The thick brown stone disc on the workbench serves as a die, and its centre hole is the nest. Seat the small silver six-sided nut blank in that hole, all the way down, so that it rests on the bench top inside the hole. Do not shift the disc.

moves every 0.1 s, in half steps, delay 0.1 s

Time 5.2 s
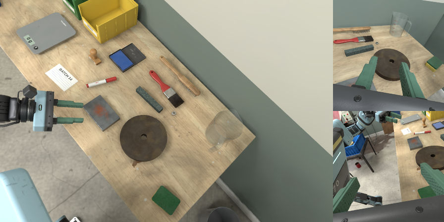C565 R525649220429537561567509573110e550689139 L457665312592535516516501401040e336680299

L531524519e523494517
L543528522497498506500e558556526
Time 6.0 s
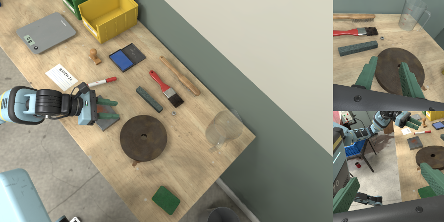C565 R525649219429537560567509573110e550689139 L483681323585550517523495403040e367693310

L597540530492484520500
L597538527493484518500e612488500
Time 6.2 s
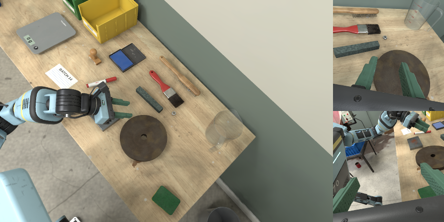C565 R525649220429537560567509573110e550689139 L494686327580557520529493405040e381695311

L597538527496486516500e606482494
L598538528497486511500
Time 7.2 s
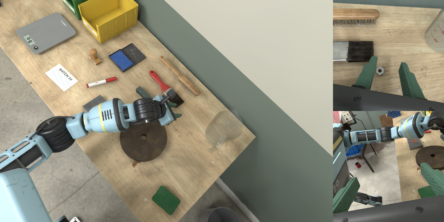C565 R525649219429537560567509573110e550689139 L541708339566568533545499411040e433687298

L503524506
L500508503
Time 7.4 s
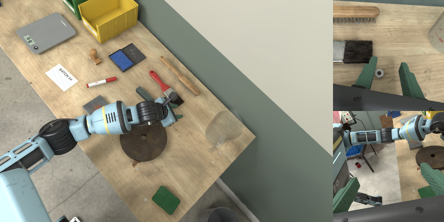C565 R525649220429537560567509573110e550689139 L543711339565568534546500411040e435687296

L499502501500498497500
hold
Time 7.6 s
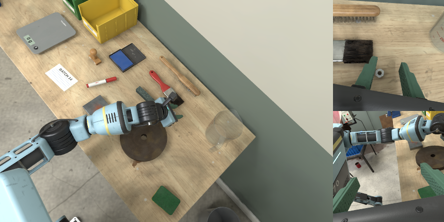C565 R525649219429537561567509573110e550689139 L543712339565567535547500412040e435688296

hold
hold
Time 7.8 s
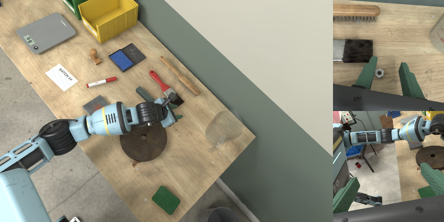C565 R525649220429537561567509573110e550689139 L543712339566567535547500412040e435688296

L497502503500498500487
L493516510500492500500
L489530514500486500500
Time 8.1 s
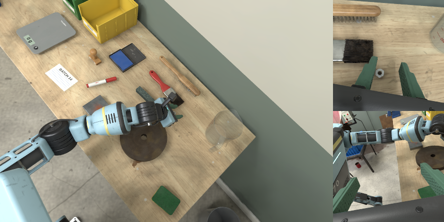C565 R525649219429536561567509573110e550689139 L542712340566567535548500412035e434688296

L490532510499484501500
L496526504500488500500
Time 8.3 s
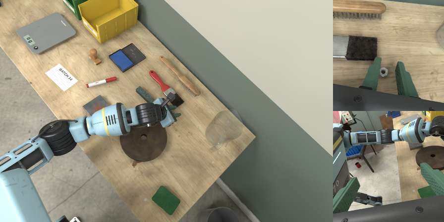C565 R525649219429537561567509573110e550689139 L541715341564567539552500415027e434690296

L499516501500492500500
hold
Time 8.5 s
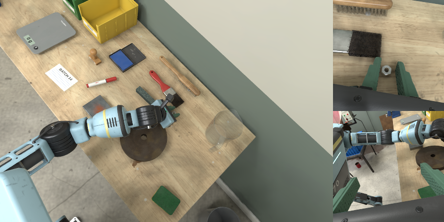C565 R525649220429537560567509573110e550689139 L541718342562567542556500417027e434691295

hold
hold
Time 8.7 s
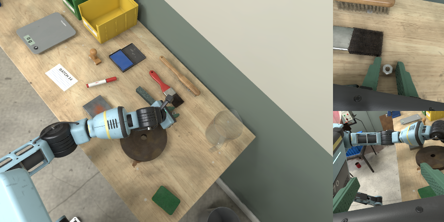C565 R525649220429537561567509573110e550689139 L540719342561567543557500418027e434691295

L501500499500500500473
hold
hold
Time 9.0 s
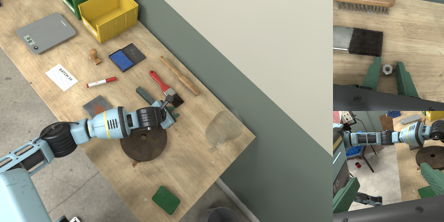C565 R525649220429537561567509573110e550689139 L540719342561567543557500418026e435691295

hold
hold
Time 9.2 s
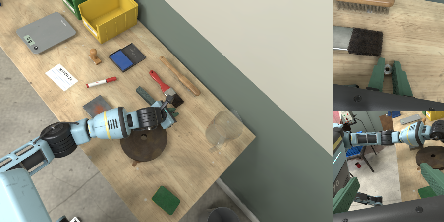C565 R525649220429537560567509573110e550689139 L541719342561567543557500418015e435691295

hold
L494478494500504500500
L487456487500508500500
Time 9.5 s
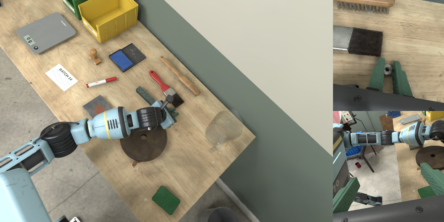C565 R525649220429537561567509573110e550689139 L541719342561567543557500418015e435691295

L466442469500512500500
L446442450500514500500
